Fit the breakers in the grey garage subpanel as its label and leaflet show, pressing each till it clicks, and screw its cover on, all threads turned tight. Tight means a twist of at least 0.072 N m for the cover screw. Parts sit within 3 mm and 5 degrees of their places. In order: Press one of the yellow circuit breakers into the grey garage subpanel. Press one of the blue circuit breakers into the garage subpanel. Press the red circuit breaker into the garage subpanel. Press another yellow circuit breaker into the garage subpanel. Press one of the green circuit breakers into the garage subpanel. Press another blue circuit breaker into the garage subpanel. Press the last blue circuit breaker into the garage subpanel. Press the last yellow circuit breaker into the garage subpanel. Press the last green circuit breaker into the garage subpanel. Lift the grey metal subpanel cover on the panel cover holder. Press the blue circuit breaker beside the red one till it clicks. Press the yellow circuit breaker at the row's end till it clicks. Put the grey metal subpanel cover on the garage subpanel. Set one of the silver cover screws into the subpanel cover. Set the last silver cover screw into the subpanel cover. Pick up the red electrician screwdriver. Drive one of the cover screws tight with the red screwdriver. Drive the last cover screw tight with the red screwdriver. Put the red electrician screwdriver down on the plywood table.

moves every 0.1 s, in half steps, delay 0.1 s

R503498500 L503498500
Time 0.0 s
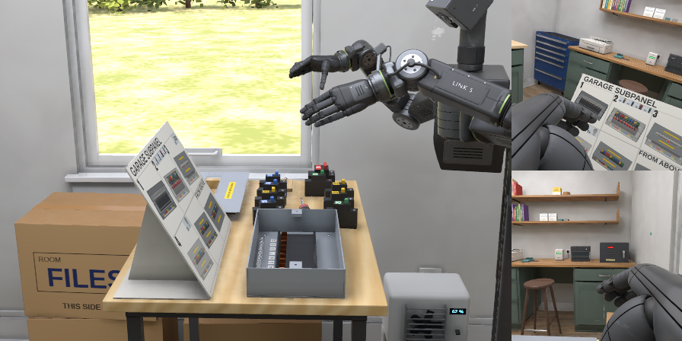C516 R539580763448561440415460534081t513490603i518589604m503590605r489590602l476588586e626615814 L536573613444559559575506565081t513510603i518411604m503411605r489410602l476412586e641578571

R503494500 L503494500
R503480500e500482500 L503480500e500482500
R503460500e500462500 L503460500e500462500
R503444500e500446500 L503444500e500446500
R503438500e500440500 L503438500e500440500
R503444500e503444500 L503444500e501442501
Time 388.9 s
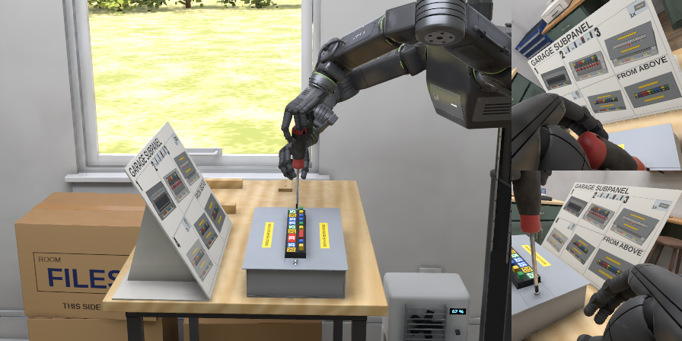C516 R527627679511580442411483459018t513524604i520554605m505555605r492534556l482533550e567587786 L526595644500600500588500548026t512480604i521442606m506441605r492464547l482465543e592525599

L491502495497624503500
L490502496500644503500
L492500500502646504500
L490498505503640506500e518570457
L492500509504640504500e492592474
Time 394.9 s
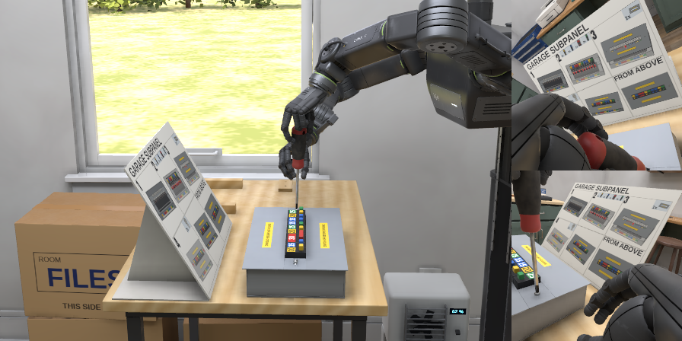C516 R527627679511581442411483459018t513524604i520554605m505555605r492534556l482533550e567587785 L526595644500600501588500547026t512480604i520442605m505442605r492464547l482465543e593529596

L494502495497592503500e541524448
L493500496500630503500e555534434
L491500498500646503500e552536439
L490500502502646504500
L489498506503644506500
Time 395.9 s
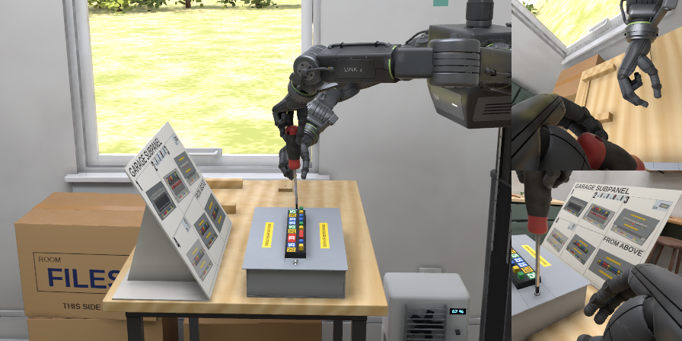C516 R527627679511581442411483459018t513524604i520554605m505555605r492534556l482533550e567587785 L523595645500600498532498405026t512480604i520442605m505442605r492464547l482465543e593548588

L502492510503564500500
L504492504503510500500e493496507
L506492500503474500500
L507492495503434500500
L505494494501402501500
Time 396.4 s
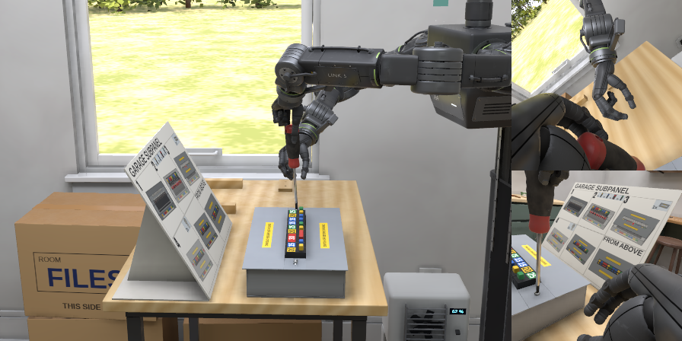C516 R527627679511581442411483459018t513524604i520554605m505555605r492534556l482533550e567587786 L523594646500600500520500402026t512480604i520442605m505442605r492464547l482465543e591549590

L507494493503378503500e562452459
L507494493503366503500e553432475
L508494494504360504500e536426493
L510494495503358506500e515432511
L510496498502358504500e491442527
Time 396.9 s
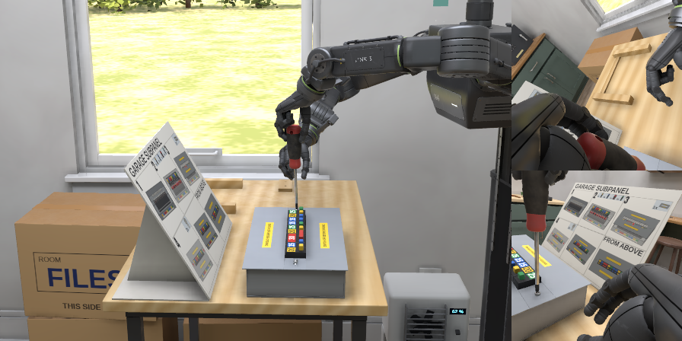C516 R527627679511581442411483459018t513524604i520554605m505555605r492534556l482533550e567587786 L524594644501600499583499445026t512480604i520442605m505442605r492464547l482465543e600540585

L511496499500358503500e467452546
L510496501500358503500e448452566
L510496501497360503500e436460580
L509500502497394503500e445474566
L506504503496442502500e465494539
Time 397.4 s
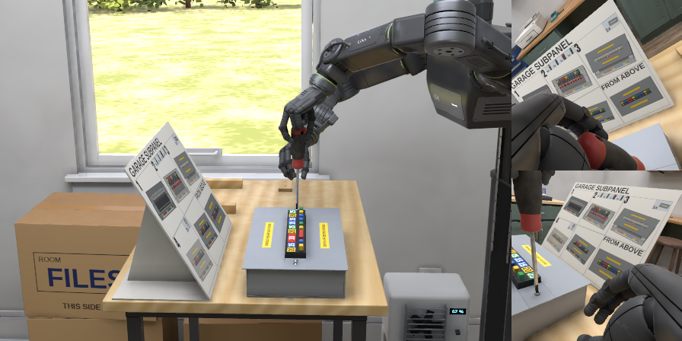C516 R527627679511581442411483459018t513524604i520554605m505555605r492534556l482533550e567587786 L526594644500600501591499541026t512480604i520442605m505441605r492464547l482465543e593529595

L500506500496514502500
L496504496497578503500e533524454
L493500496499622501500t503480494
L490500496500644503500
L492498500502648504500
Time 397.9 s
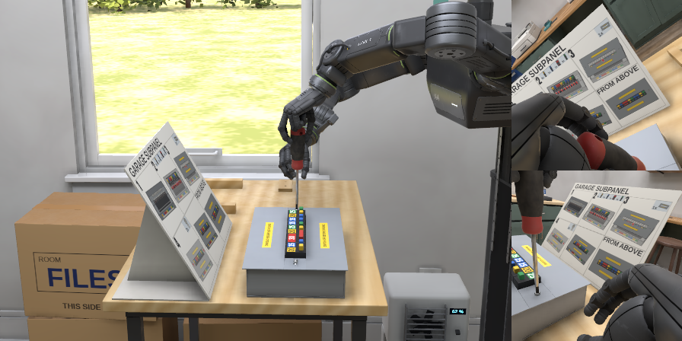C516 R528627679511581442411482459018t513524604i520554605m505555605r492534556l482533550e567587786 L525595644501600499600499500026t512480604i520442605m505442605r492464547l482465543e597533589

L490498505503644506500
L492500506503644503500e498552485
L492500509503646503500e468564506
L493500510503652503500e447568525
L496502513503654500500e425564550
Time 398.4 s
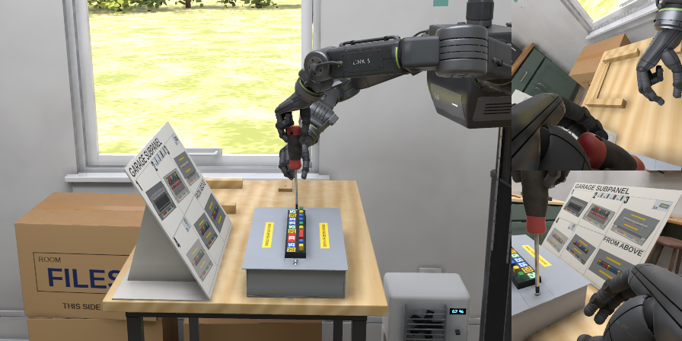C516 R528627679511581442411483459018t513524604i520554605m505555605r492534556l482533550e567587785 L524595645501600498564498423026t513480604i520442605m505442604r492464547l482465543e599540585

L499502513503632500500e425546559
L501500511504588498500
L503500508
L504500504503518500500
hold
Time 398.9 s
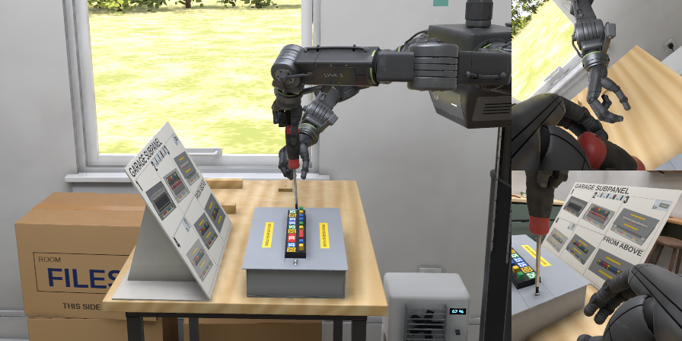C516 R527627679511581442411483459018t513524604i520554605m505555605r492534556l482533550e567587785 L523595646501600499502499400026t513480604i520442605m505442604r492464547l482465543e588548593

hold
hold
L503498500500488500500t500479493
L501496499500474500500
L503494497500468500500
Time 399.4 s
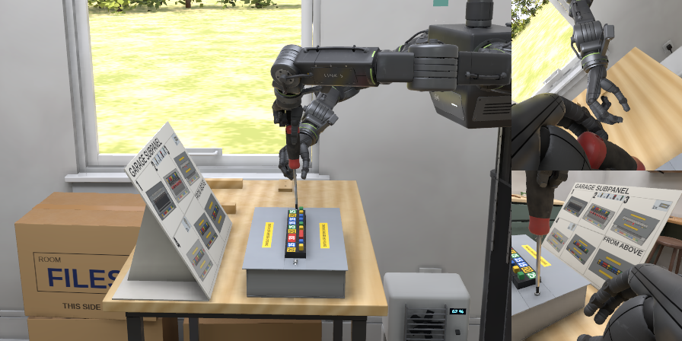C516 R527627679511581442411483459018t513524604i520554605m505555605r492534556l482533550e567587786 L523595646500600500505500400026t512480604i520442605m505442605r492464547l482465543e589548592

L503492497500470500500
L503492500500478500500
L503494500501478501500
L504496498501450501500
L504496496503414503500e545468468
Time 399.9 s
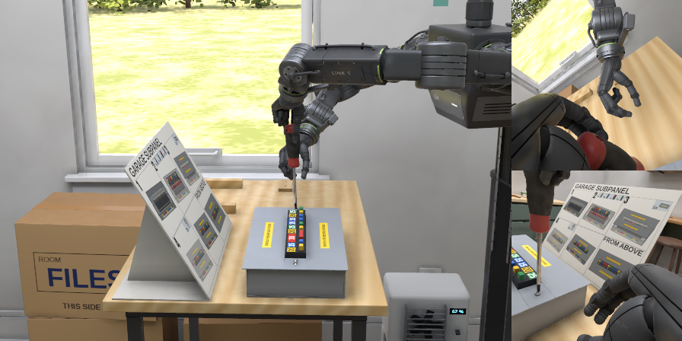C516 R527627679511581442411483459018t513524604i520554605m505555605r492534556l482533550e567587786 L523594646500600500526500403026t511480604i520442605m505441605r492464547l482465543e592547589

L507496493503382503500
L508494491503368503500e549420485
L511494494503364503500t502480494e533422500
L510494495502364504500e511438515
L510496498502362504500
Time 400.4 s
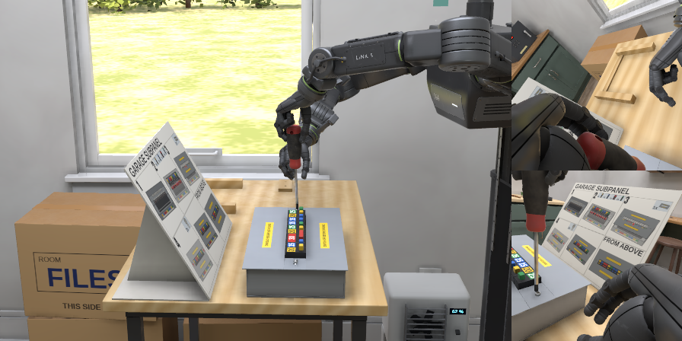C516 R528627679511581442411483459018t513524604i520554605m505555605r492534556l482533550e567587786 L524594644501600499585499447026t512480604i520442605m505441605r492464547l482465543e600537585

L508496500499360504500
L510496501500358503500e448456566
L511498502499362501500e438454584
L509502502497398503500
L506506503496448502500
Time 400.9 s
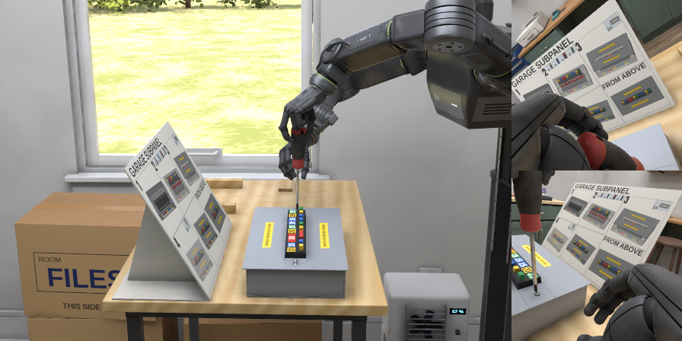C516 R527627679511581442411483459018t513524604i520554605m505555605r492534556l482533550e567587785 L526594644501600501593499536026t512480604i520442605m505441605r492464547l482465543e595528594

L500506500496508502500
L498506496497556500500
L494506495497588500500
L493504496500602500500
L494504497499590501500
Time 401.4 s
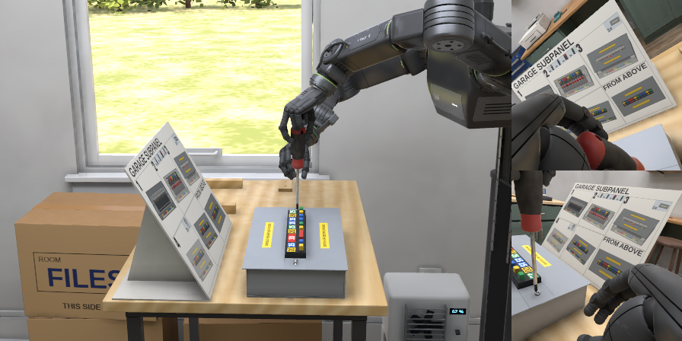C516 R528627679511581442411482459018t513524604i520554605m505555605r492534556l482533550e567587786 L525595644500600499598500521026t511480604i520442605m505441605r492464547l482465543e595528594

L496504499500570503500
L496504499500552503500
L497504500501542501500
L497504500500538500500
L497504500500540500500
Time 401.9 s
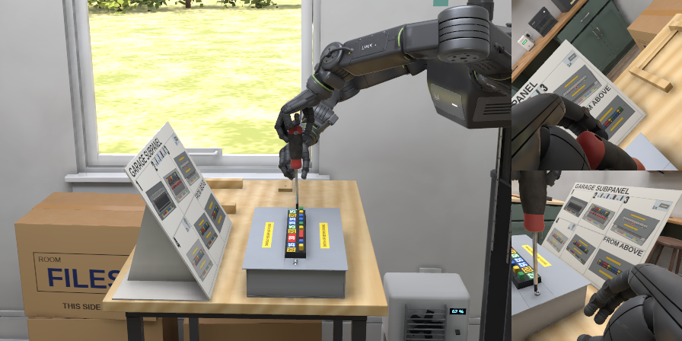C516 R527627679511581442411483459018t513524604i520554605m505555605r492534556l482533550e567587785 L524595644499600500597501478026t511480604i520442605m505441605r492464547l482465543e600533587

L499504501500558500500
L499504504500580500500t503480494
L497504506500598500500
L497506506500608500500
L496506507501610499500e461560513
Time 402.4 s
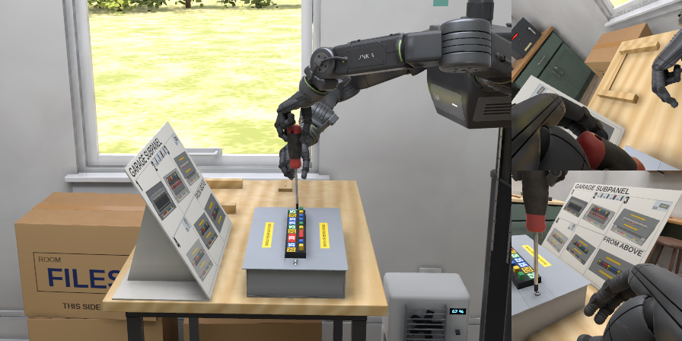C516 R528627679511581442411483459018t513524604i520554605m505555605r492534556l482533550e567587786 L524595645500600499573500431026t512480604i520442605m505441605r492464547l482465543e599540585

L498506509503612500500e448554528
L499506510503612500500e442544540
L501506511501610499500e435532554
L502506507501584499500e446522548
L503506506
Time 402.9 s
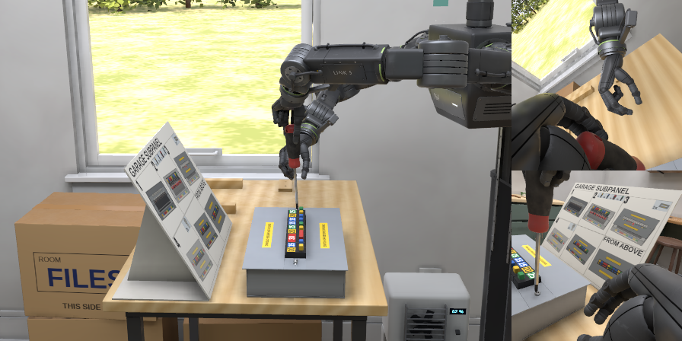C516 R527627679511581442411483459018t513524604i520554605m505555605r492534556l482533550e567587785 L523595646500600499510499401026t512480604i520442605m505442605r492464547l482465543e589547592

hold
hold
hold
hold
L501490499500502500500
L503476497500496500500
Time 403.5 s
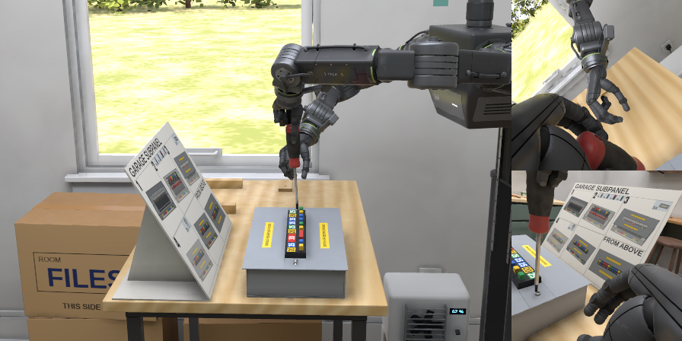C516 R528627679511581442411483459018t513524604i520554605m505555605r492534556l482533550e567587786 L523595646500600499501499400026t512480604i520442605m505442605r492464547l482465543e588548593

L501472496500462500500
L501474496500424500500e545464465
L504482496500392503500
L504488496500378503500
L504492498503372503500
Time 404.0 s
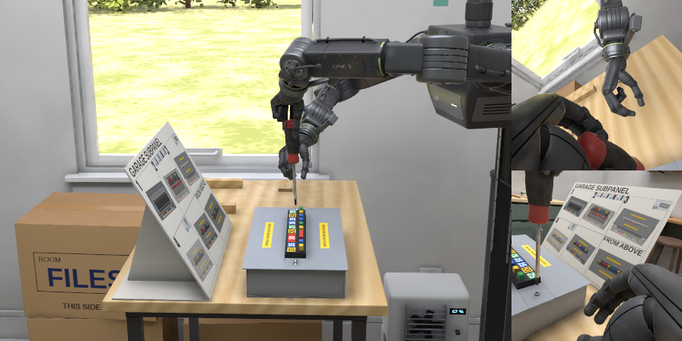C516 R527627679511581442411483459018t513524604i520554605m505555605r492534556l482533550e567587786 L523591645501600498539498408026t512480604i520441605m505442605r492464547l482465543e596541588

L504494501503372503500
L506494503503370503500e518428516
L507494504502370504500
L507494504502370504500
L506494505500368506500
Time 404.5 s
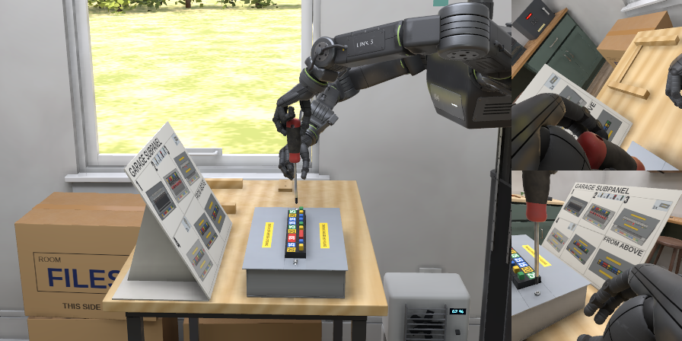C516 R527627679511581442411483459018t513524604i520554605m505555605r492534556l482533550e567587786 L524591645502600499593498463026t512480604i520441605m505442605r492464547l482465543e600530588

L503494506499368504500e450454576
L503494506497374503500e444452592
L503494506497408503500
L504496504497446503500
L504496501496476502500
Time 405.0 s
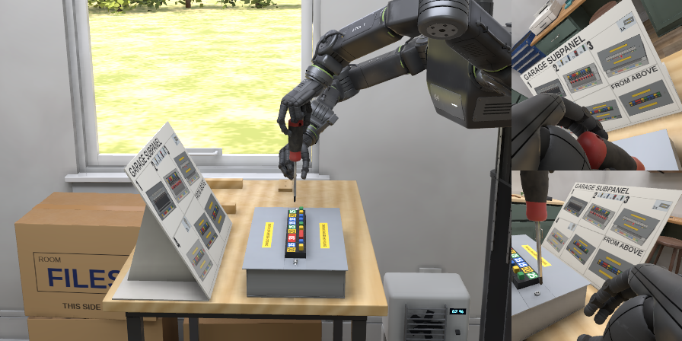C516 R527627679511581442411483459018t513524604i520554605m505555605r492534556l482533550e567587785 L524590646501600501590499544026t513480604i520441605m505442605r492464547l482465543e593521601

hold
hold
hold
hold
L509504502
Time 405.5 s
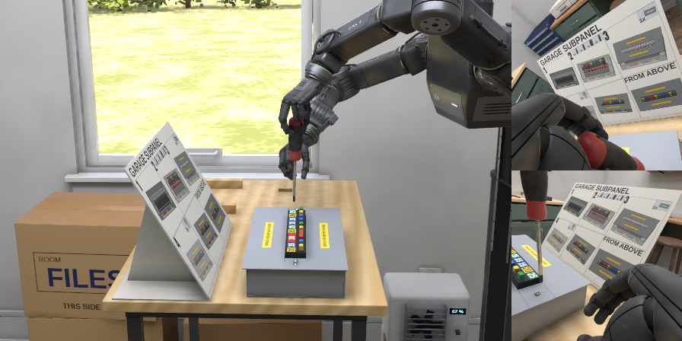C516 R527627679511581442411483459018t513524604i520554605m505555605r492534556l482533550e567587786 L524590646500600499585500553026t513480604i520441605m505442605r492464547l482465543e591520604

L514508502
L514510502
L513508501
hold
L506504500t501480494
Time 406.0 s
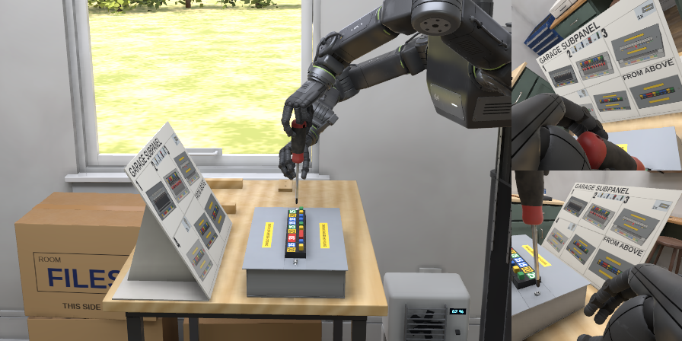C516 R527627679511581442411483459018t513524604i520554605m505555605r492534556l482533550e567587786 L526592646500600499585500553026t513480604i520441605m505442605r492464547l482465543e591520603

L503504500
L501506499
L501506499
L501508499
L501508499
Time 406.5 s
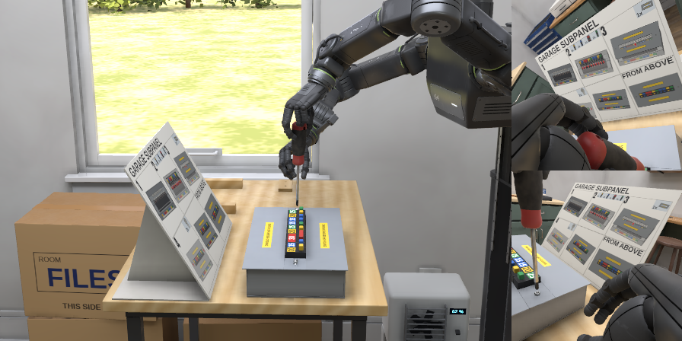C516 R527627679511581442411483459018t513524604i520554605m505555605r492534556l482533550e567587786 L526593646500600499585500553026t512480604i520441605m505441605r492464547l482465543e591521603

hold
L503504500
L503502497503506500500e503500497
L503500497503526500500e515502481
L500498497501550501500e523520456
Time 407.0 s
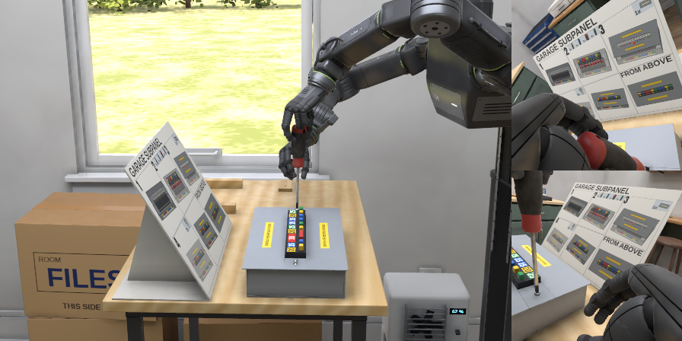C516 R527627679511581442411483459018t513524604i520554605m505555605r492534556l482533550e567587786 L526594645500600500587500550026t512480604i520441605m505441605r492464547l482465543e591521602

L500498497501570501500e531538439
L498498496500580503500
L498496496500586503500
L497496497500586503500
L497496500501588501500
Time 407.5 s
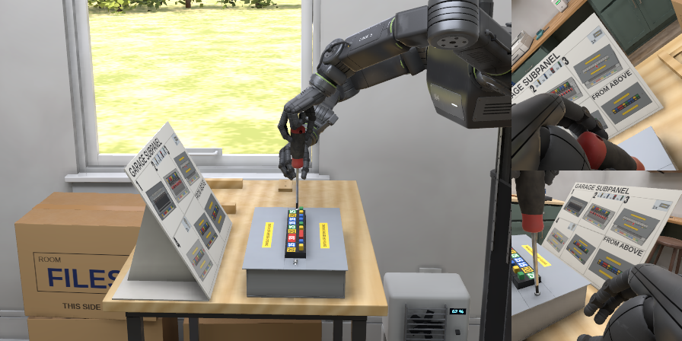C516 R527627679511581442411483459018t513524604i520554605m505555605r492534556l482533550e567587786 L525594645500600500600500501026t512480604i520441605m505441605r492464547l482465543e598528591

L496496502501588501500
L496496502501588501500
L496498502501588501500
L497498503501588501500
L497498503503588503500
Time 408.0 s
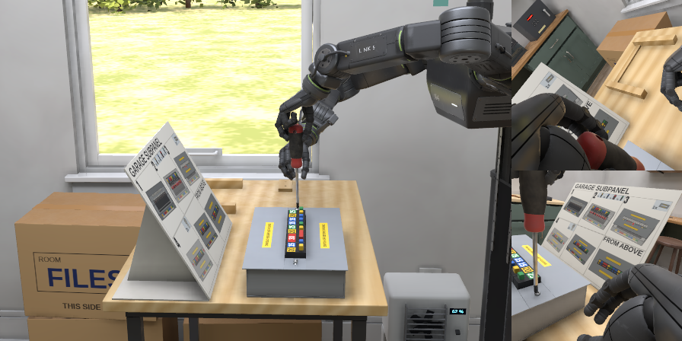C516 R527627679511581442411483459018t513524604i520554605m505555605r492534556l482533550e567587786 L525594645501600500586499450026t512480604i520441605m505441605r492464547l482465543e601533587

L499498504503588503500e480552498
L499498504503584503500
L500496506501570501500
L502496504501554501500
L502498504501540501500
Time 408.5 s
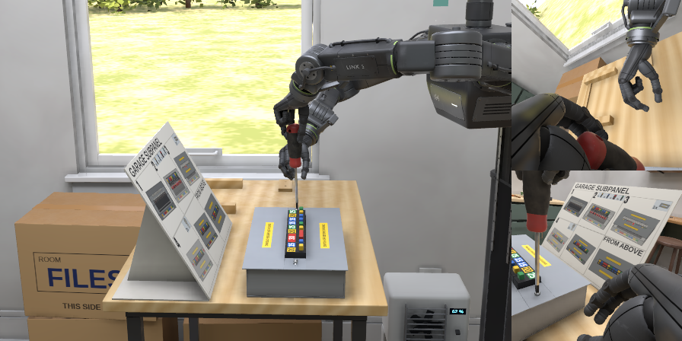C516 R527627679511581442411483459018t513524604i520554605m505555605r492534556l482533550e567587786 L524594646500600500548500412026t512480604i520441605m505441605r492464547l482465543e597543586

L501498501500532500500
L501498501500530500500
L501498501500532500500
L502500504500546500500e467510527
L502500504497558500500
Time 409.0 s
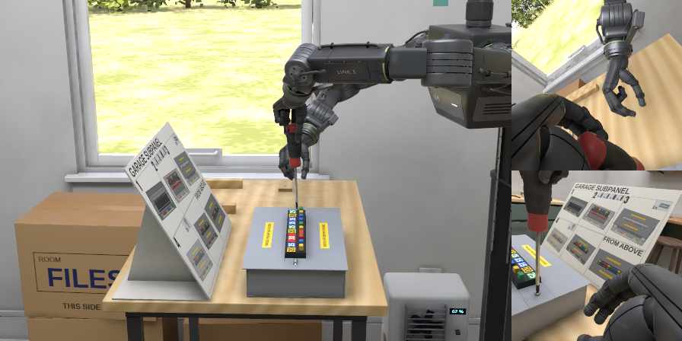C516 R527627679511581442411483459018t513524604i520554605m505555605r492534556l482533550e567587786 L524594646500600501522501403026t512480604i520441605m505441605r492464547l482465543e592547589

L502500504499550501500
L502498504
L503498503500514500500
hold
hold
